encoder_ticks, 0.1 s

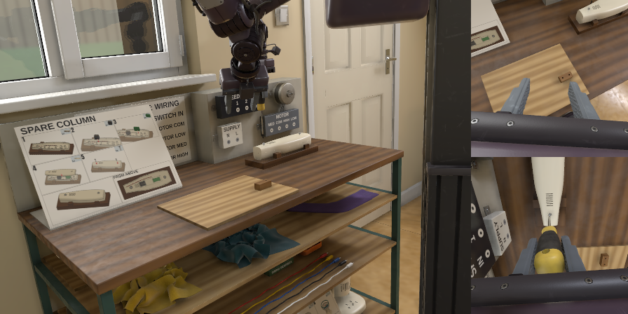R joints 106 73 -128 86 -68 6 -139, 447 -488 1007, 1 0 -100, -89 46 -1, 33. L joints 96 22 -127 122 -17 -32 -72, 379 -80 1027, 33 -57 -75, -86 -50 0, 55. Torso joints 878. Base. Camera 17 939 1182, 34 -90 -26, -94 -33 -8
3256,2876,597,3030,1277,2113,464,33,3142,2304,601,3440,1857,1681,1230,55,878,0,0,2048

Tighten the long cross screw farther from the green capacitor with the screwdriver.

3231,2863,599,3018,1293,2116,497,1,3143,2304,601,3441,1857,1681,1231,55,878,0,0,2048
